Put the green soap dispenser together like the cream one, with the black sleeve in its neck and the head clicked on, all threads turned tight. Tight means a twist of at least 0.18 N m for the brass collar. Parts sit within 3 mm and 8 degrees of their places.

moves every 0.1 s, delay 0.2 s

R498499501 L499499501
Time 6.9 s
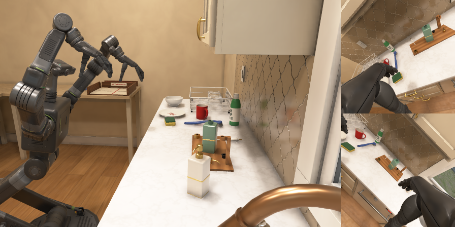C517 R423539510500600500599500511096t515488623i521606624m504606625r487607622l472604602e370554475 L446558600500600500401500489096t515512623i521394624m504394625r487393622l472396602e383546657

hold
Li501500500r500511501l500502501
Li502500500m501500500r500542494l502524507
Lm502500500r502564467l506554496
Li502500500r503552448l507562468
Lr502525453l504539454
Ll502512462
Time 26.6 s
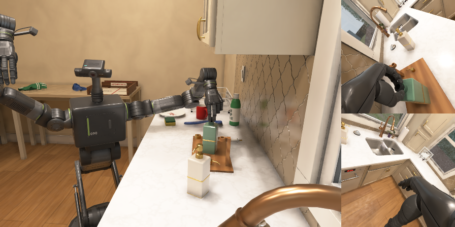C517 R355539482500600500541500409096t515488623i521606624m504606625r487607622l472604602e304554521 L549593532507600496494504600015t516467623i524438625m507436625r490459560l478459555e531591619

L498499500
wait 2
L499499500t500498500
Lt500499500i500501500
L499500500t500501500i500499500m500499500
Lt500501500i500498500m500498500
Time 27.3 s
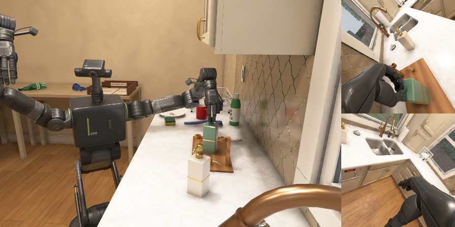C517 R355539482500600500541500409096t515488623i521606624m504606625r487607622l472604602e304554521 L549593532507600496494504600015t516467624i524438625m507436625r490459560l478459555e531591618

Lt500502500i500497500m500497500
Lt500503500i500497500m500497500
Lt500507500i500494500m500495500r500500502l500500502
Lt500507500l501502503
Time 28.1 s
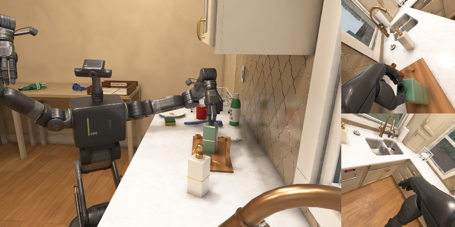C517 R355539482500600500541500409096t515488623i521606624m504606625r487607622l472604602e304554521 L549594531507600496494504600032t515476624i524430625m507430625r490459563l479461559e531591619

Lr500500502
hold
L499499501r500501501
Lr500501501
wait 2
L499484500
L499472500
L499476500
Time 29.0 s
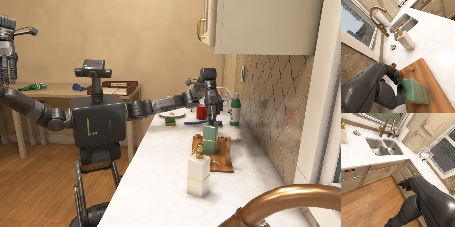C517 R355539482500600500541500409096t515488623i521606624m504606625r487607622l472604602e304554521 L549593532507600496494504600033t515477625i524430626m507430625r490460566l479461559e531590618

L499490501
hold
hold
hold
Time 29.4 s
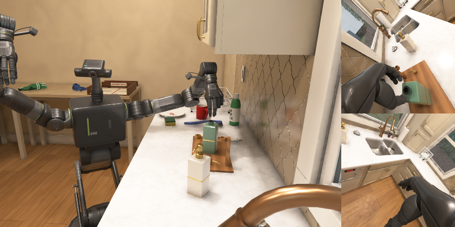C517 R355539482500600500541500409096t515488623i521606624m504606625r487607622l472604602e304554521 L549586531507600496494504600033t515477625i524430626m507430625r490460566l479461559e531587615

Lt500501500i500498500
Lt500508501i498489502m499508496
Lt500520501i496477501m498519479
Lt500529499i494471498m499526460
Lt500527497i494476496m501518460
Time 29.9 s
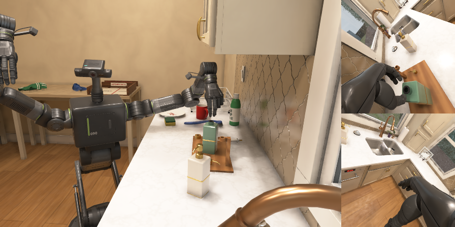C517 R355539482500600500541500409096t515488623i521606624m504606625r487607622l472604602e304554521 L549586532507600496494504600038t515481625i523423627m506434623r490460566l479461559e531587615

Li495486497
Lm501500488
Lm500500493
Lm500500496
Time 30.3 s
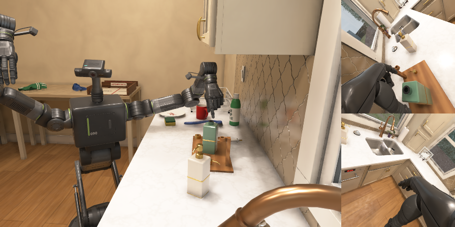C517 R355539482500600500541500409096t515488623i521606624m504606625r487607622l472604602e304554521 L549586532507600496494504600070t515511623i516394624m506457580r490460566l479461559e531587615

L501500502t500490502i499505502
L504502504t500484502i499510502
L507505507t500484501i500511501
L510508509500501501500t500488500i500510500
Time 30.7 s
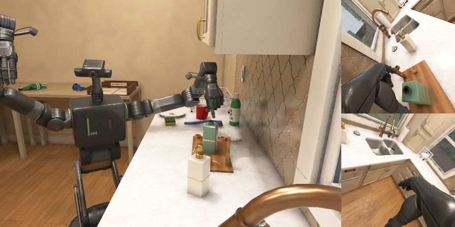C517 R355539482500600500541500409096t515488623i521606624m504606625r487607622l472604602e304554521 L549587532507600496494504600066t515507624i515397625m506456575r490460566l479461559e531588616

L514511511t500490500
L517514513t500488500i500508499
L518515515500501500500t500486500i500511500
L519516515500501501500i500511500
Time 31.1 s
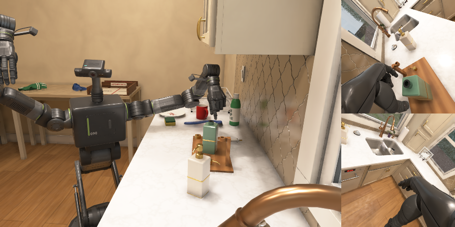C517 R355539482500600500541500409096t515488623i521606624m504606625r487607622l472604602e304554521 L554591535506600496495504600043t515491625i515410626m506456575r490460566l479461559e531591619

L520516515t500491500i500512500
L520516516500501501500t500492500i500512500
L519516516t500498500i500512500
L519516516500501501500t500497500i500506500
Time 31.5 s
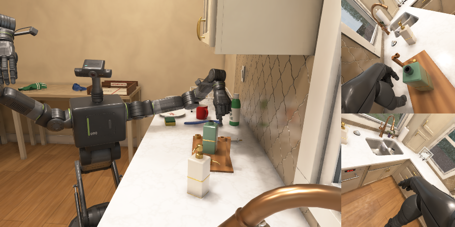C517 R355539482500600500541500409096t515488623i521606624m504606625r487607622l472604602e304554521 L562598541505600496496504600023t515478625i515424626m506456575r490460566l479461559e531595623

L520516515
L520516515500501501500t501493499i501505499m500500498r500500498l500500499
L519516515t500499500i500502500m500500499r500500501l501500500
L520516516501501501500m500500501r500500501
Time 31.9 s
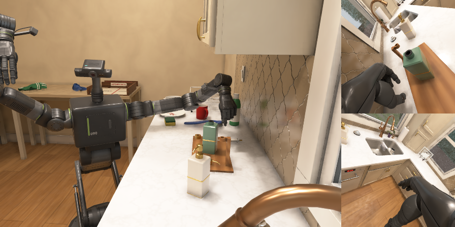C517 R355538482500600500541500409096t515488623i521606624m504606625r487607622l472604602e304554521 L571605548504600496497504600015t515474625i515432626m506456574r490460566l479461559e531597626

L520516516m500500501l500500501
L519516515t500501500
Re501500500 L519516515500501500500e499500502
L519516516500501501500e500498500
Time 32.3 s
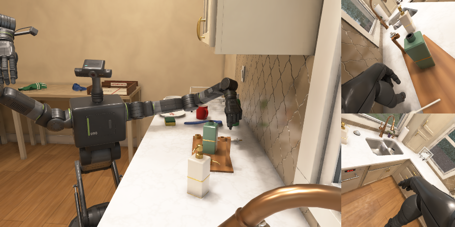C517 R355538482500600500541500409096t515488623i521606624m504606625r487607622l472604602e304554521 L579612554502600497499503600013t515473625i515434626m506457574r490460566l479461559e531599627

L519515515
L518514514500501501500
L516513513
L514511511
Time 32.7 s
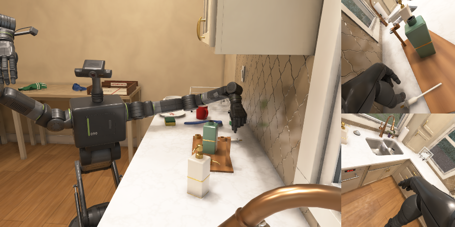C517 R355538482500600500541500409096t515488623i521606624m504606625r487607622l472604602e304554521 L587619560501600497500503600013t515473624i515434626m506457574r490460566l478461560e531599626

L510509508
L507506506500500500500
L504503504
L502500502
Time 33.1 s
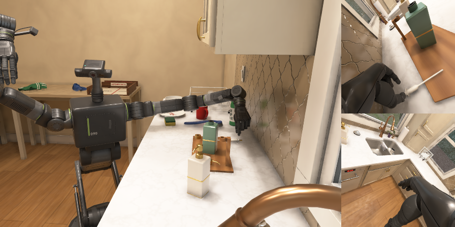C517 R355538482500600500541500409096t515488623i521606624m504606625r487607622l472604602e304554521 L593624564500600497501503600013t515473624i515434626m506457574r490460566l478461560e532599624

hold
hold
hold
hold
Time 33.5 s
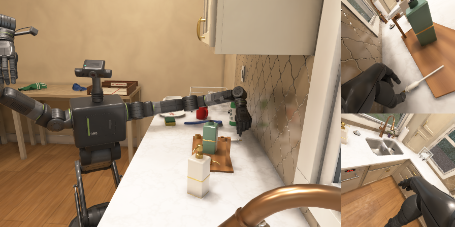C517 R355538482500600500541500409096t515488623i521606624m504606625r487607622l472604602e304554521 L594625565500600497501503600013t515473624i515434626m506457574r490460566l478461560e532599623

L498509500
L498518500
L499521501500499500500
L499516501
L499509500
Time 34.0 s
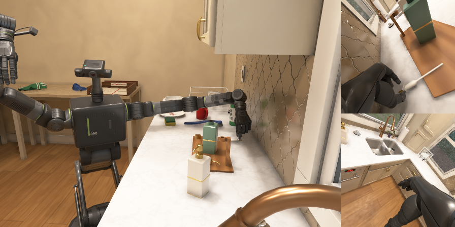C517 R355538482500600500541500409096t515488623i521606624m504606625r487607622l472604602e304554521 L594630565500600497500503600013t515473624i515434626m506457574r490460566l478461560e532601626

hold
hold
Lt500497500i500503500
Lt500494500i500506500
hold
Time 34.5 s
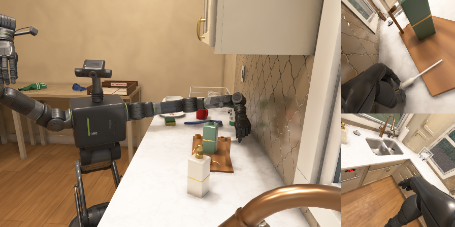C517 R355538482500600500541500409096t515488623i521606624m504606625r487607622l472604602e304554521 L594633565500600497500503600013t515473624i515434626m506457574r490460566l478461560e531602626

Lt500495500i501506500
Lt500495500i501506500
Lt500495500i501506500
Lt500499500i500504500
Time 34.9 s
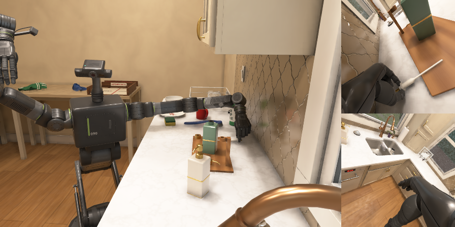C517 R355538482500600500541500409096t515488623i521606624m504606625r487607622l472604602e304554521 L594633565500600497500503600004t515467625i516440626m506457574r490460566l478461560e531602626

Lt500495498i500506498m500500499r500500499l501500499
Lt501491497i502510496m500500497r500500497l501500497
Lt501487496i502512495
Li502511496m500500497r500500497
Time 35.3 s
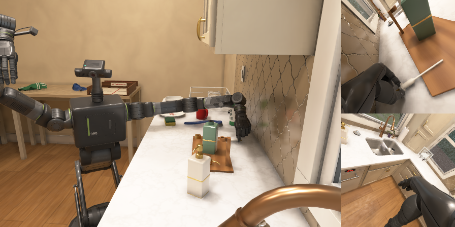C517 R355538482500600500541500409096t515488623i521606624m504606625r487607622l472604602e304554521 L594633565500600497500503600002t515466625i516443626m506456574r490460566l479461559e531602626

Lt501486496i501511496m500500497r500500497l501500497
Lm500500497r500500497
Lt502487496i502511496m500500497r500500497
Lm500500497r500500497l500500498
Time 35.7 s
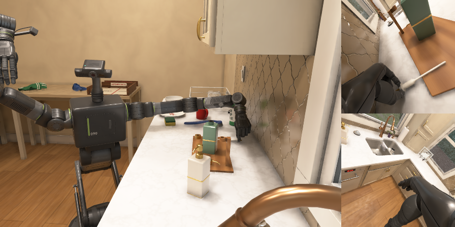C517 R355538482500600500541500409096t515488623i521606624m504606625r487607622l472604602e304554521 L594633565500600497500503600000t515465625i516444625m506456570r490460562l479461556e531602626

hold
L498496500m500500497r500499497l500499498
L498492500
L498483500500500498500m500500497
L498471500500500495500m500499498r499499499l500499499
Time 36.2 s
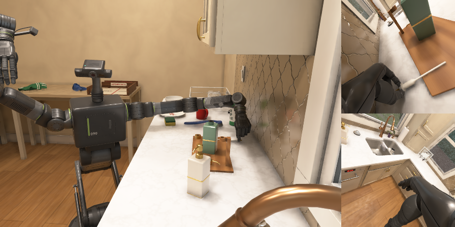C517 R355538482500600500541500409096t515488623i521606624m504606625r487607622l472604602e304554521 L594632565500600497500503600000t515465625i516444626m507456565r491460558l479460552e531601626

L497457499500499492500
L497444499500499489500
L493438497501499485500m500500499r500499499l500499499
L488437494501498482500
